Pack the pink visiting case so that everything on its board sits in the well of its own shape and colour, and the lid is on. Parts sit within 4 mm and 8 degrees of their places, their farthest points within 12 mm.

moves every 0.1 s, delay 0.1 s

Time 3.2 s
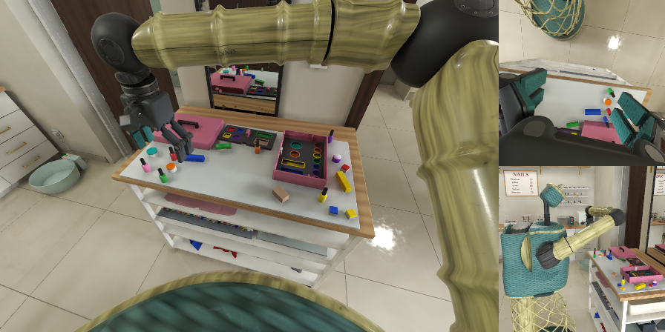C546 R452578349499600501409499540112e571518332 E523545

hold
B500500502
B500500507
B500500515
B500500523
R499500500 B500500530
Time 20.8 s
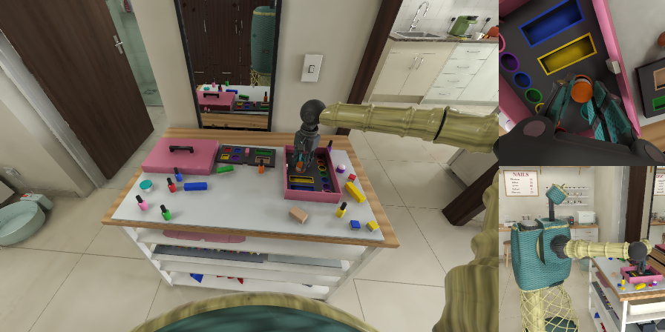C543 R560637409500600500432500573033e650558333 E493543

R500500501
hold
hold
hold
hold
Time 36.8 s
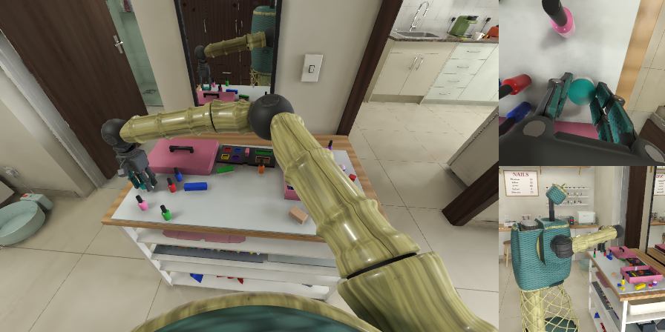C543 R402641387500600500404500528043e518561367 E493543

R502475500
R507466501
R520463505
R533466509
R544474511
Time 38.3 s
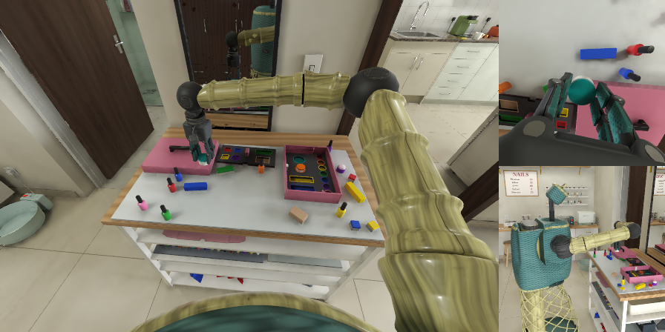C543 R464618401500600501404499528043e576547369 E493543

R552500513
R552500513
R552500513
R552500513
R552499513e541506485
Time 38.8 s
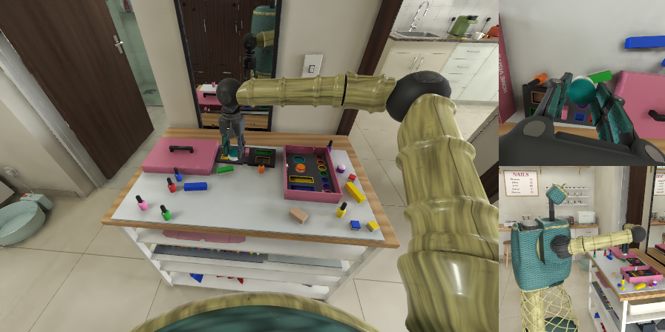C543 R493618408500600501404499528043e600547363 E493543

R552499513
R552500513
R552500513
R552500513
R552501513
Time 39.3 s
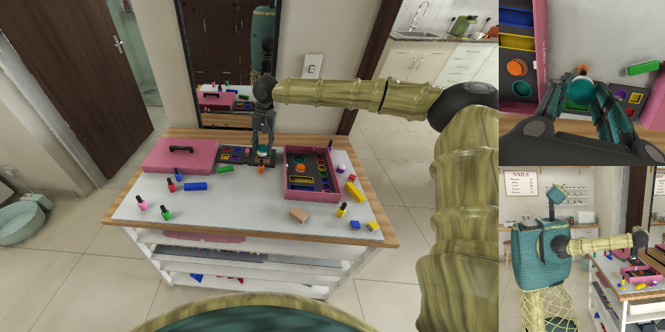C543 R522619415500600500404500528043e622549354 E493543

R552502513e531508481
R551505512e530511481
R550509512
R547515512
R542521511
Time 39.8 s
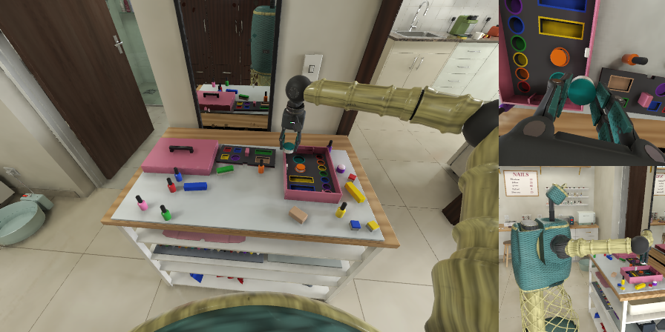C543 R550622421500600500404500528043e638554343 E493543

R531525507500500500500
R519525504
R508519502
R502512501
R499505500
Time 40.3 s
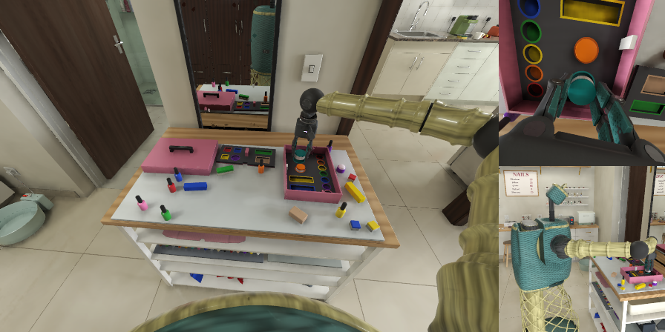C543 R562634424500600500404500528043e644559338 E493543

hold
hold
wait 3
R499498500
hold
R499499499
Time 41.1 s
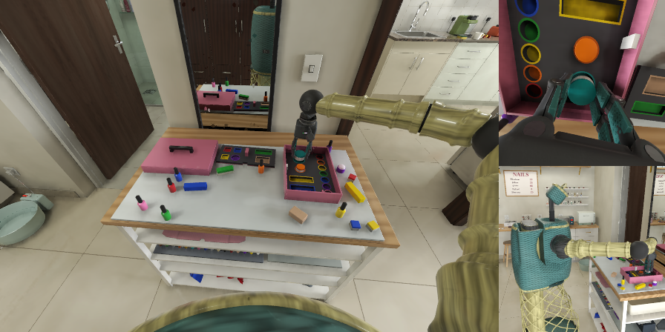C543 R562634424500600500404500528043e644559339 E493543

hold
hold
hold
R500502500
R500504500
R500505499
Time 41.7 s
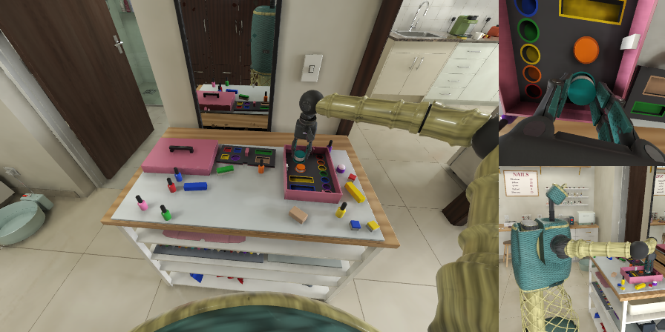C543 R562635424500600500404500528043e644559339 E493543

R500505499
R500505499
R499504500
R499505500
R499505500
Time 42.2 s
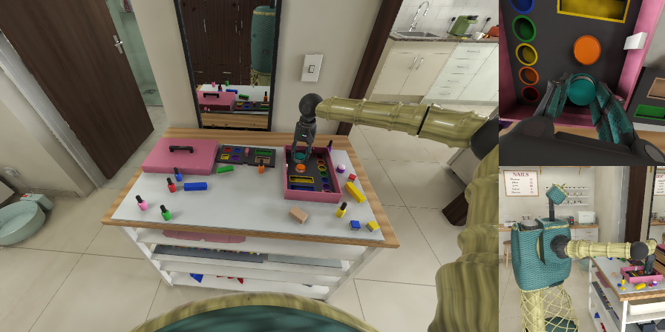C543 R562638424500600500404500528043e644560339 E493543

R500505500
R500504499
hold
R499502499
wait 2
R499501499500501500510
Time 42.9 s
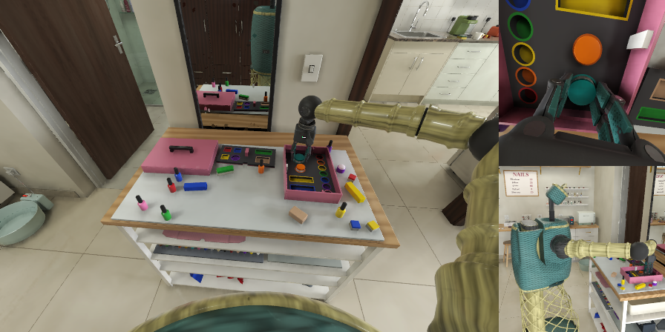C543 R562640424500600500404500528043e644561339 E493543

R499499499500501500509
hold
R500498500
hold
hold
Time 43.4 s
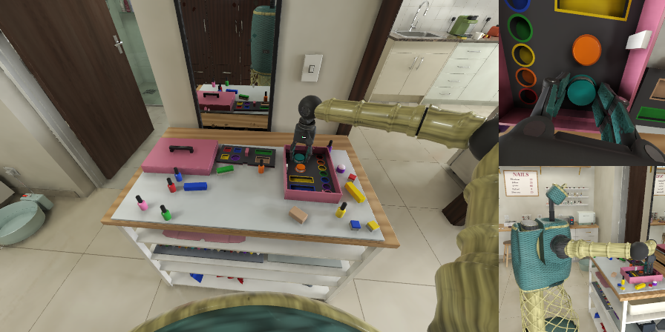C543 R562640424500600500404500529052e644561339 E493543

hold
hold
R499494500
R499488499
R496478498e500494499
R491472497500502500496e499494500
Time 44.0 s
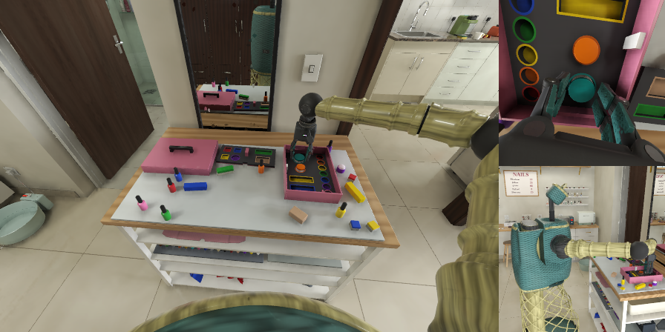C543 R562636424500600500404500529052e644560339 E493543

R477473492500507500500
R463478487500512500500
R454486483499514499500
R451492483500515500500
R450497482500516500500
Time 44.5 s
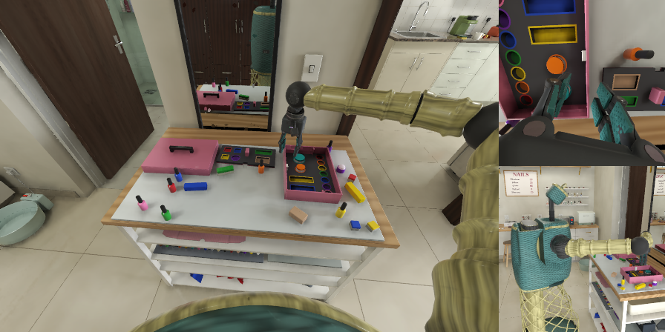C543 R545625418500600500411500546048e639555343 E493543

R451499482500516500500
R450500482500516500500e472496518
R450500482500516500500e471498518
R450500482499516500500
R450500482500515501500
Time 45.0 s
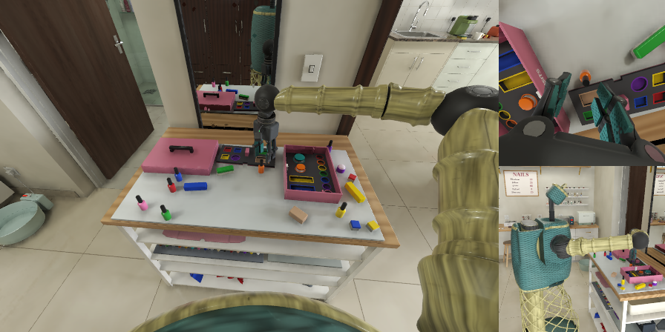C543 R518625409501600500429500570048e624551352 E493543

R450500482500515501500
R451499482500516500500
R451499483500516500500
R450500482500516500500e461497514
R450500482500516500500e460498513
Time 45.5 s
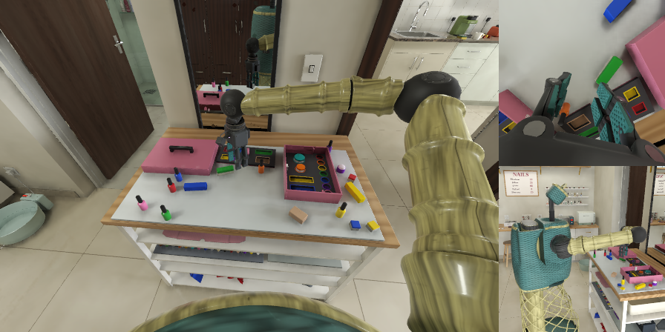C543 R491624400501600500453500588048e604547361 E493543

R450500482500515501500e458498512
R450500482500515501500
R451503482500516500500
R454507483501515500500
R457511485501513500500
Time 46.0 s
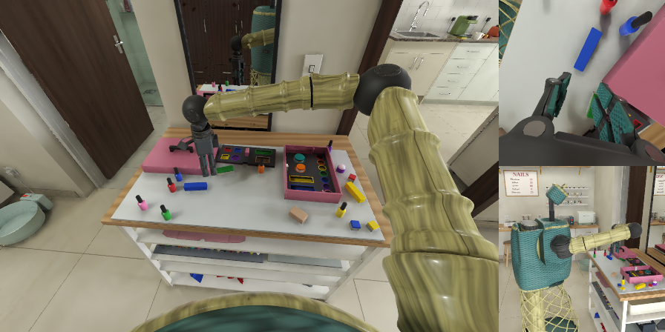C543 R464625390501600500481500598048e581545368 E493543

R467515489500510501500
R478518492500507501500
R490516496500504501500
R496511498
R499506499
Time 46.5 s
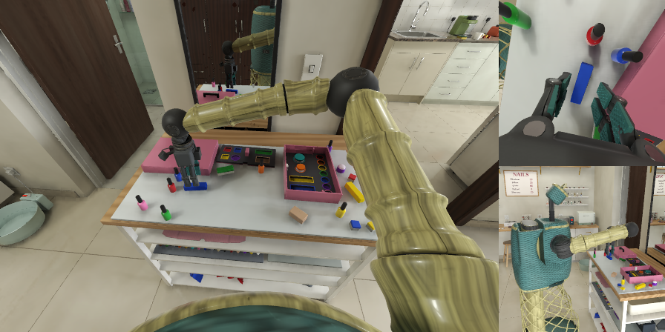C543 R450633386500600500495500600048e566547370 E493543

hold
hold
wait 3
R501500500
hold
hold
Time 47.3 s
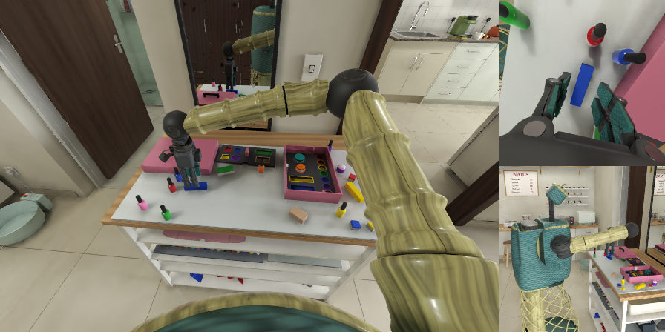C543 R451634386500600500495500600048e566548370 E493543

hold
R500504500
R501509500500501500500
R501513500
R500513500e499510502
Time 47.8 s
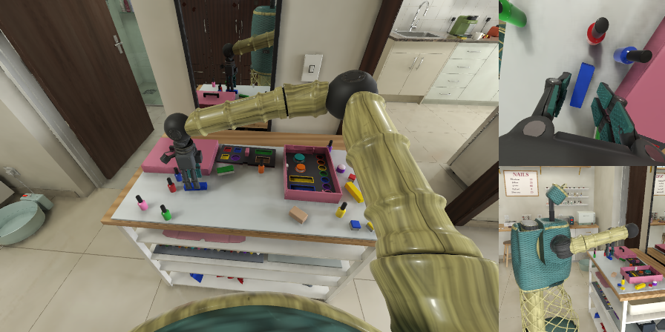C543 R451637386500600500496500600048e566549371 E493543

R500510500
R500506500
hold
hold
R500500500500500500469
hold
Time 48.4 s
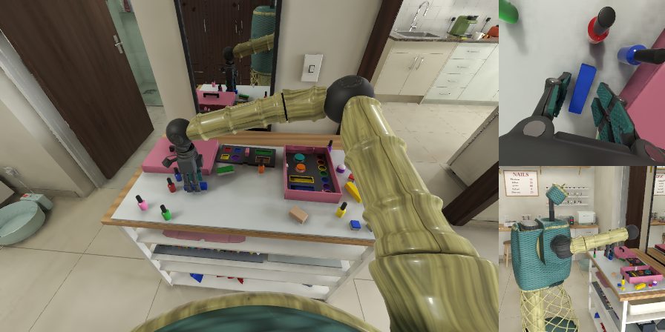C543 R451641386500600500496500600048e566552371 E493543

hold
hold
hold
hold
hold
hold
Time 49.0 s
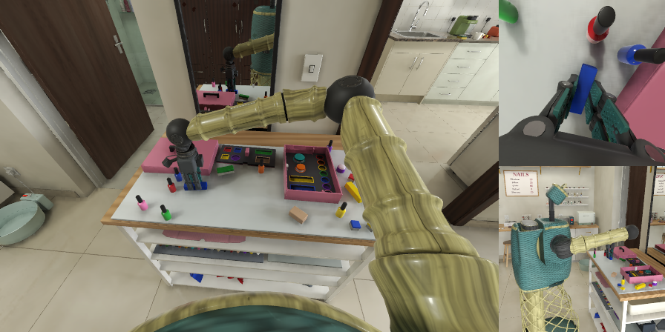C543 R451641386500600500496500600023e566552371 E493543

hold
R499500499500500500492
hold
R500500500
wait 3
R500494500
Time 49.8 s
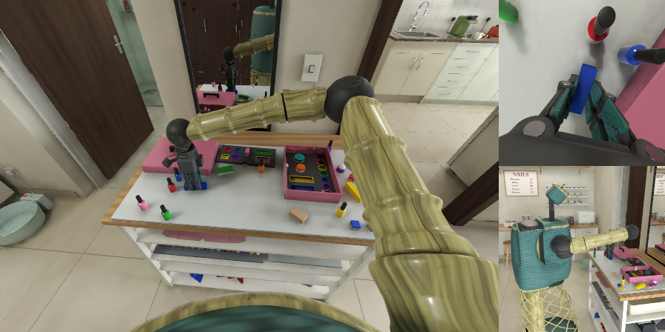C543 R451641386500600500496500600023e566552371 E493543

R502487500
R510477499
R519470499500501500500
R533469498
R544474498500502499500
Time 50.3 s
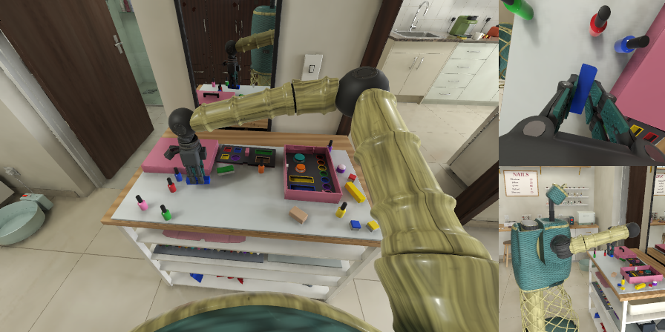C543 R457630386499600500496500600023e571547370 E493543

R551481498500503499500e551490488
R553487498499503499500
R555493498499502499500
R556495498499502499500
R556497497499503500500
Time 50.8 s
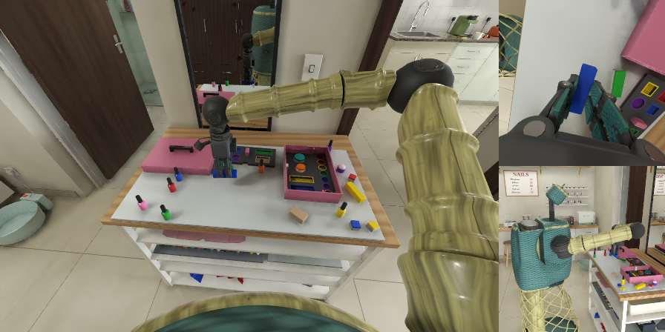C543 R485622384500600501501499600023e597541362 E493543

R555499497500503500500e553505478
R555500498500502499500
R555500498499502499500
R555500498499503499500
R555500497500503499500
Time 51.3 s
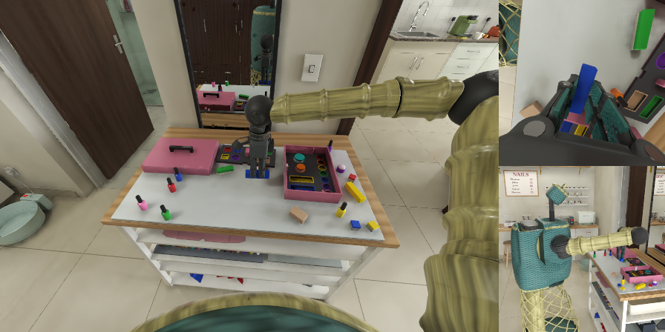C543 R515622383500600500505500600023e625542349 E493543

R555500497500503499500e547510467
R555500498e544513466
R554501499500502500500
R552502498500503500500
R544507498
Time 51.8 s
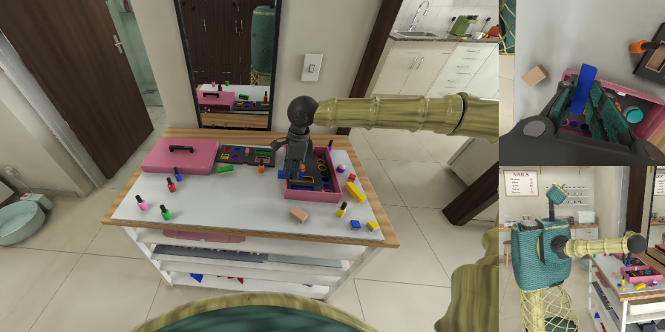C543 R545622381499600500510500599023e650547330 E493543

R533513498499502499500
R518521500
R506525500
R500521500
R499513500
